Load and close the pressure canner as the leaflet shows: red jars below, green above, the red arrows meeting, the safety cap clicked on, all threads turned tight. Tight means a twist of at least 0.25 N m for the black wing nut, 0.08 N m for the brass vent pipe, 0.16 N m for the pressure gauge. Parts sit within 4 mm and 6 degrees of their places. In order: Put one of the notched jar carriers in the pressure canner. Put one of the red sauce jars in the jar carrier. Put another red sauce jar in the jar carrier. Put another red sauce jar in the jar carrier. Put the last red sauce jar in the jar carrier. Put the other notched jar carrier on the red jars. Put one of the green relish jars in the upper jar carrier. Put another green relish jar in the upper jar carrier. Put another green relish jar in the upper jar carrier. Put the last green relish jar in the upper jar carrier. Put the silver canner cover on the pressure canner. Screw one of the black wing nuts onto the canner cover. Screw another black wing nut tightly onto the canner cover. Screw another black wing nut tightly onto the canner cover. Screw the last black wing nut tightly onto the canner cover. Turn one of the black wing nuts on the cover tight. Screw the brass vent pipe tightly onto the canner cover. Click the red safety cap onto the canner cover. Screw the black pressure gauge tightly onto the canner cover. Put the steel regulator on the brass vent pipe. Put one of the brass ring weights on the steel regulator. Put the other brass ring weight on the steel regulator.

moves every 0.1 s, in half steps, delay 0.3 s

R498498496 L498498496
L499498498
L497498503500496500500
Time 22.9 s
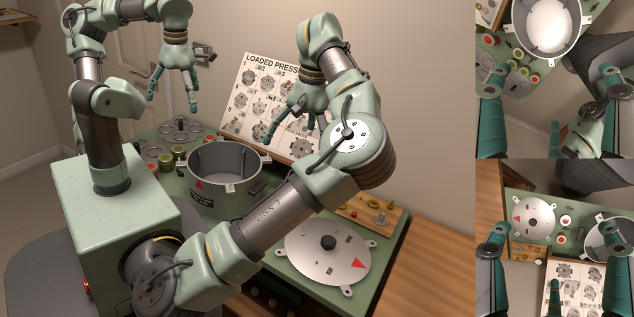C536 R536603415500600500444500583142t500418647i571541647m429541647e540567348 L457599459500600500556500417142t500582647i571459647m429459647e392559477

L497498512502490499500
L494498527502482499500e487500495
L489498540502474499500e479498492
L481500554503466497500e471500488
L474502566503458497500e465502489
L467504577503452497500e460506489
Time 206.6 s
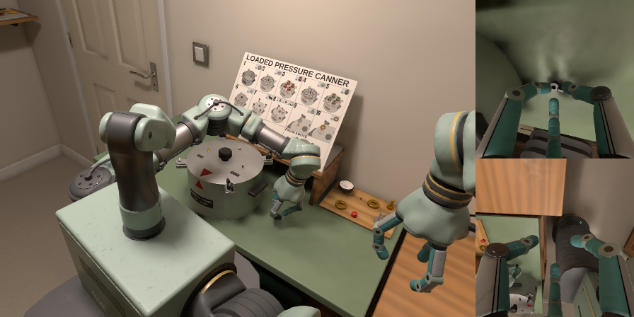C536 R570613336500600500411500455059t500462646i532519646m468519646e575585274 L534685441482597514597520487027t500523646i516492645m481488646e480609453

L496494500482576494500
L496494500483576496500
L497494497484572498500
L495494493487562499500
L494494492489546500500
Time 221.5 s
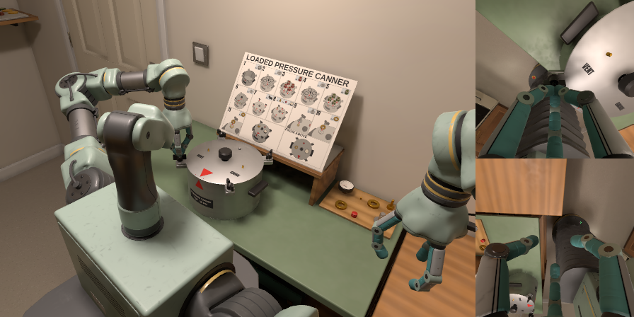C536 R570613337500600500411500455059t500462646i532519646m468519646e575585274 L454645461502600496579500561000t500507647i505496648m493496647e384602464

L497490499
L499490498
L499488498
L499488498
L499490498
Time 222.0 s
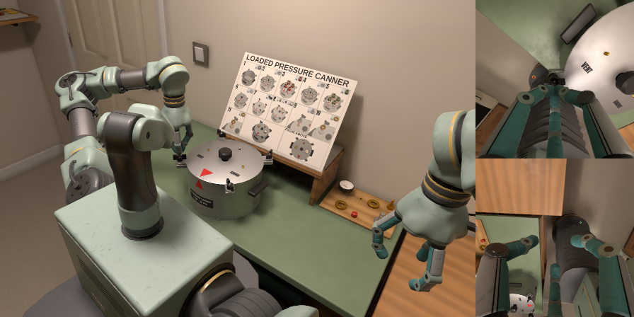C536 R570613336500600500411500455059t500462646i532519646m468519646e575585274 L454643461502600496579500561000t500507647i505496648m492496647e384601464

L499490498
L497490499t500497498i495503497
L497490499
L497490499
L499490498
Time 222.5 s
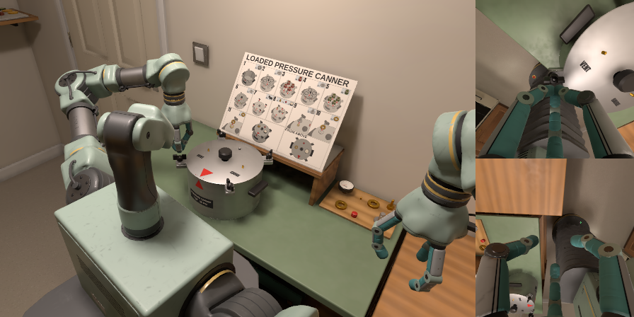C536 R570613336500600500411500455059t500462646i532519646m468519646e575585274 L454642461502600496579500561000t500507647i505496648m492496647e384600464

L499490498
L499490498
L497488499
L497488499i495502497
L497488499
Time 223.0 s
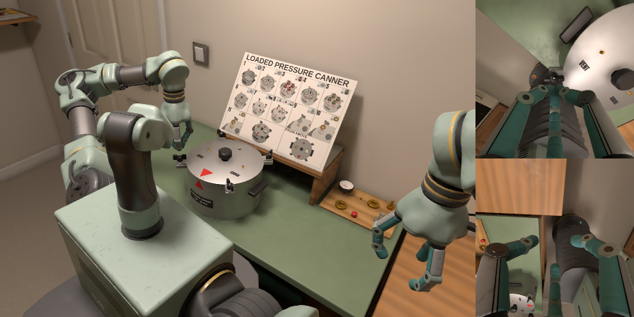C536 R570613336500600500411500455059t500462646i532519646m468519646e575585274 L454640461502600496579500561000t500507647i505496647m492496647e384599464

L499490498
L499490498
L499490498
L497490499
L497490499
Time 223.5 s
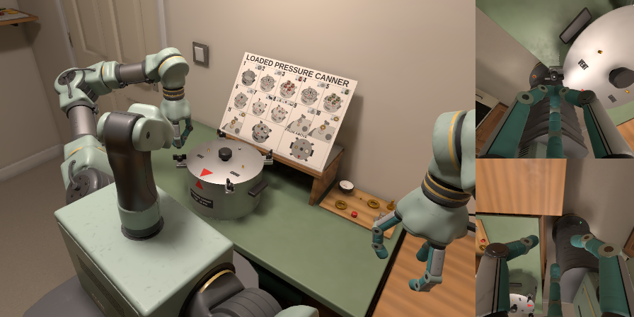C536 R570613336500600500411500455059t500462646i532519646m468519646e575585274 L454638461503600496579500561000t500507647i505495647m492496647e384598463

L497490499
L497490499t500497498
L499490498
L499490498
L499488498
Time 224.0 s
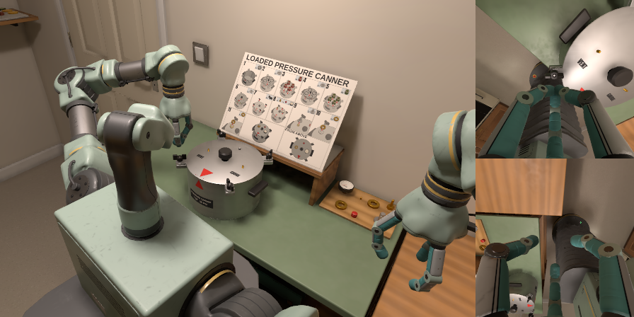C536 R570613336500600500411500455059t500462646i532519646m468519646e575585274 L454636461502600496579500561000t500507647i505495647m492496647e385597463

L497488499
L497490499
L497490499
L499490498
L499490498
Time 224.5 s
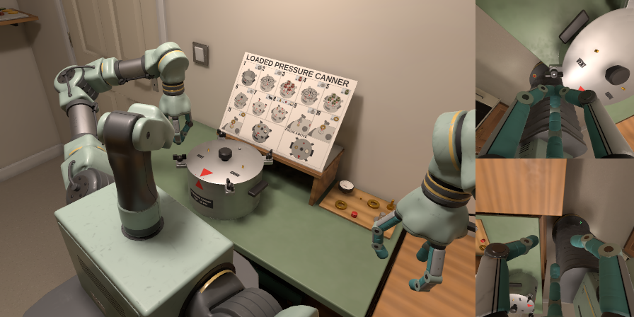C536 R570613336500600500411500455059t500462646i532519646m468519646e575585274 L454634461503600496579500561000t500507646i505496647m492497647e385596463

L499490498
L497490499
L497490499
L497490499
L499488498
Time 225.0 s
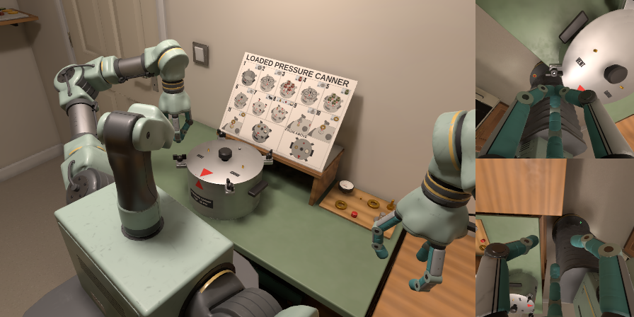C536 R570613336500600500411500455059t500462646i532519646m468519646e575585274 L454633461502600496579500561000t500507646i505496647m492497647e385596463

L499488498
L499488498
L497490499
L497490499
L497490499
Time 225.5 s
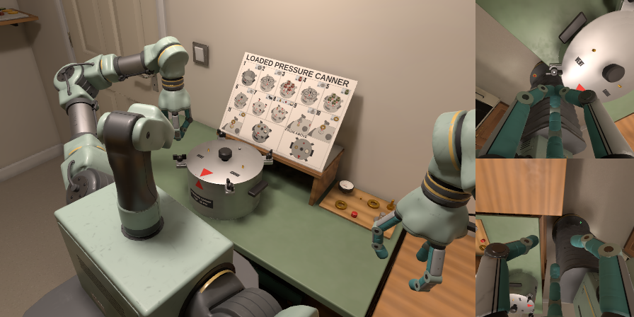C536 R570613336500600500411500455059t500462646i532519646m468519646e575585274 L454631461502600496579500561000t500507646i505496647m492497647e385595463

L499490498
L499490498
L499490498
L497490497
L497490497
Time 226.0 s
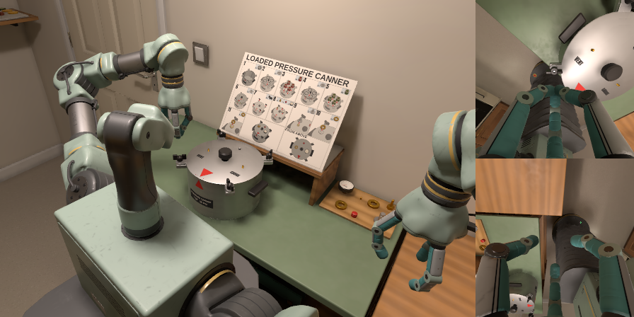C536 R570613336500600500411500455059t500462646i532519646m468519646e575585274 L453629462502600496579500561000t500507646i505496647m492497647e386594462

L497490499
L497488499
L499488498
L499490498i496502497
L499490498
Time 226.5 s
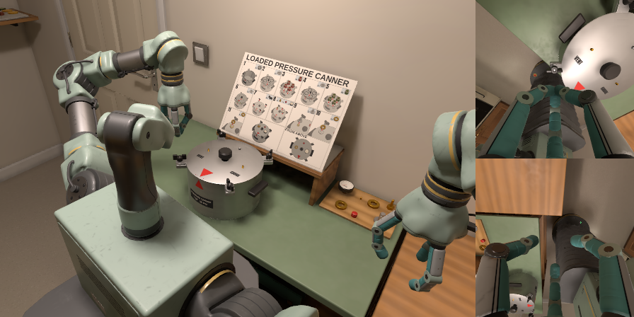C536 R570613336500600500411500455059t500462646i532519646m468519646e575585274 L453628462503600496579500561000t500507646i505496647m492497647e386593462

L497490499
L497490499
L497490499
L499490498
L499488498
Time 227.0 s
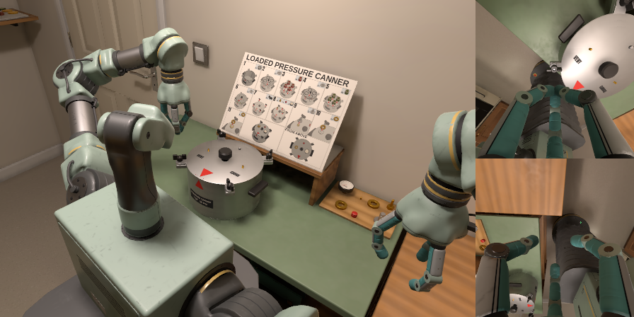C536 R570613336500600500411500455059t500462646i532519646m468519646e575585274 L453626462502600496579500561000t500507646i506495647m493497647e386592462

L499490498
L497490499
L497490499
L497490499i495503498
L497490499
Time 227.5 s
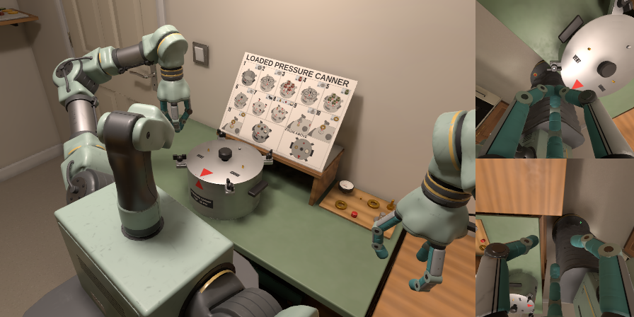C536 R570613336500600500411500455059t500462646i532519646m468519646e575585274 L453624462503600496579500561000t500507646i506495647m493497647e386591461

L497490499
L499488498t500496498
L499488498i495502497
L499490498
L497490499
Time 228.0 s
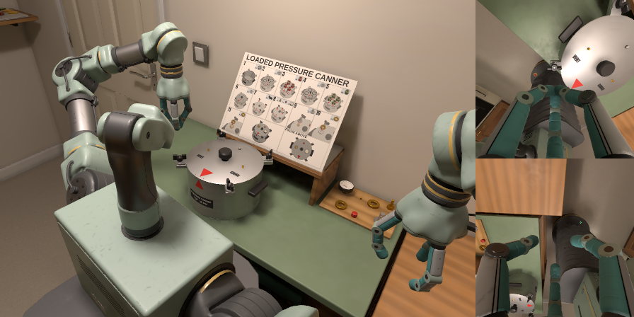C536 R570613336500600500411500455059t500462646i532519646m468519646e575585274 L453622462502600496579500561000t500507646i506496647m492497647e386590461

L497490499
L497488499
L499490498
L499490498
L499490498
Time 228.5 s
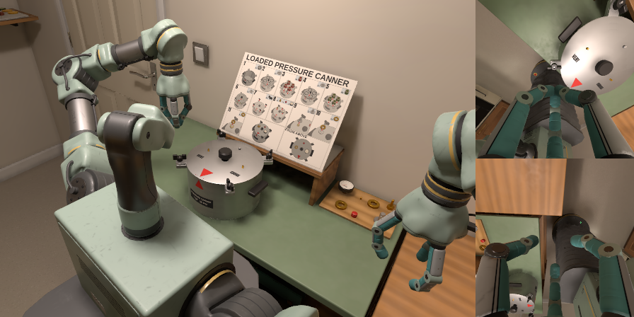C536 R570613336500600500411500455059t500462646i532519646m468519646e575585274 L453621462503600496579500561000t500507646i505495647m492497647e387589461

L497490499
L497490499
L497490499
L497488499
L497488499
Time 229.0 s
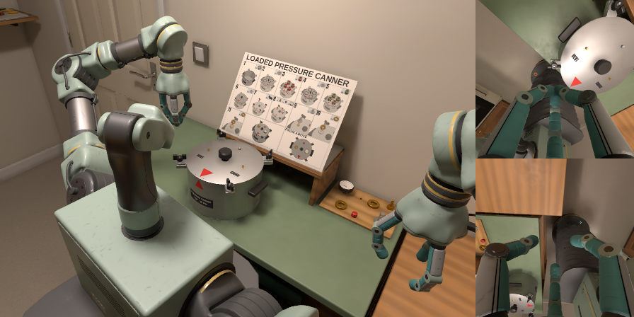C536 R570613336500600500411500455059t500462646i532519646m468519646e575585274 L453619462502600496579500561000t500507646i505495647m492497647e387588460

L499488498
L498490496
L499490498
L497490499
L497490499
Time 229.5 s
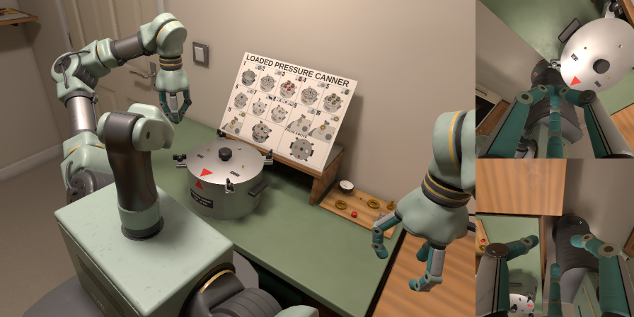C536 R570613336500600500411500455059t500462646i532519646m468519646e575585274 L453617462503600496579500561000t500507646i505495647m492497647e387586460

L497490499
L497490499
L499490498
L499490498
L499490498
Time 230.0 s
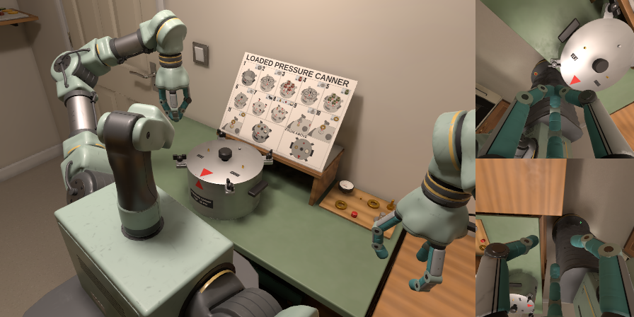C536 R570613336500600500411500455059t500462646i532519646m468519646e575585274 L453615462503600496579500561000t500507646i505495647m492497647e388585459

L497490499
L497488497
L497488497
L499488498
L499490498
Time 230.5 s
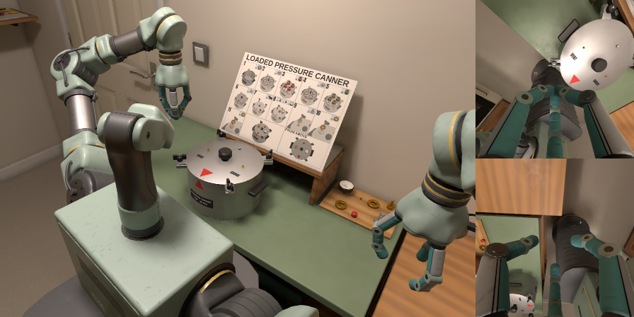C536 R570613336500600500411500455059t500462646i532519646m468519646e575585274 L453614462502600496579500561000t500507646i505495647m492497647e388584459

L497490499
L497490499
L497490499
L497490499
L497490499
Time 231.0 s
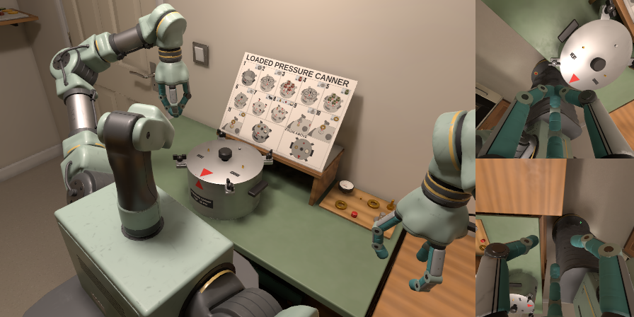C536 R570613336500600500411500455059t500462646i532519646m468519646e575585274 L453612462502600496579500561000t500507646i505495647m492497647e388583458

L497490499
L499490498
L499490498
L499490498
L497490499
